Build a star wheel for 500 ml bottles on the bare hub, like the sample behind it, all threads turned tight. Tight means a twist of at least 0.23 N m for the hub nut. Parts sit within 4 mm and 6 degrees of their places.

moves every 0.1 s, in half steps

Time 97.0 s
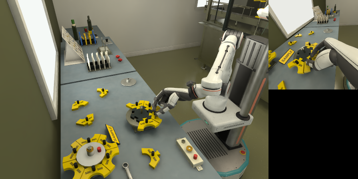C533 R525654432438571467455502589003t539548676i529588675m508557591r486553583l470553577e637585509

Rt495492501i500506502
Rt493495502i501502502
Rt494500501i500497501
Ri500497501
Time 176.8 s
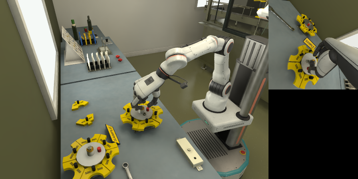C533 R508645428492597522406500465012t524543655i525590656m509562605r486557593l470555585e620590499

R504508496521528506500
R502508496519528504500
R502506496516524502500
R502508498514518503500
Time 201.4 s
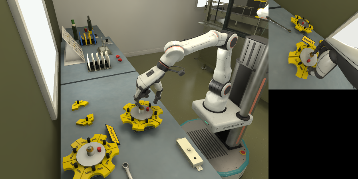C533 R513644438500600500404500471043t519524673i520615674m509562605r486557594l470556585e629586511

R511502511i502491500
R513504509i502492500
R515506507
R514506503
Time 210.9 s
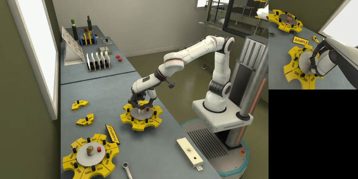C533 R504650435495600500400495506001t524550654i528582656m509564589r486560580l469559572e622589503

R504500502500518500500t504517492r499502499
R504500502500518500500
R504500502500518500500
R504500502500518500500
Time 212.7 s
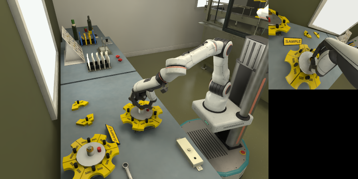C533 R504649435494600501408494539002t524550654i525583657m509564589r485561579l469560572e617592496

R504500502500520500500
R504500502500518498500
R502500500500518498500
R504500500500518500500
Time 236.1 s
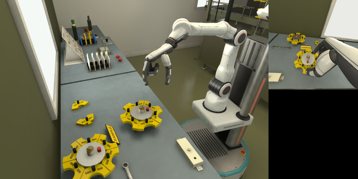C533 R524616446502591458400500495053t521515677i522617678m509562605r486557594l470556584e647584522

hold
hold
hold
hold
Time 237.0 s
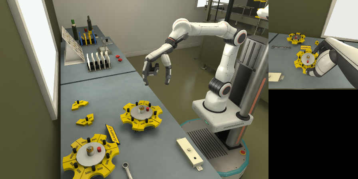C533 R523616446502591458400500495053t521515677i522617678m509562605r486557594l470556584e647584522

done
